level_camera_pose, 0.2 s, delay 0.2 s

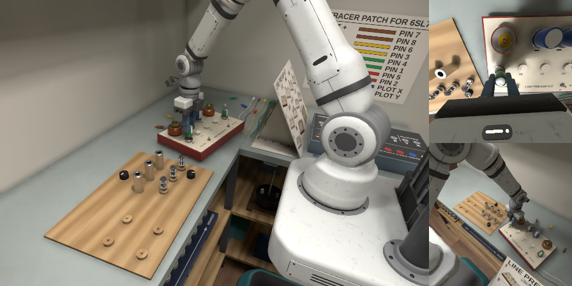R -64 436 809, 0 100 0, 50 0 87, 24. Base. Camera 537, 3 52 85, 100 -6 0
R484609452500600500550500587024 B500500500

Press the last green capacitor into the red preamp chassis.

R484611452500600500550500587014
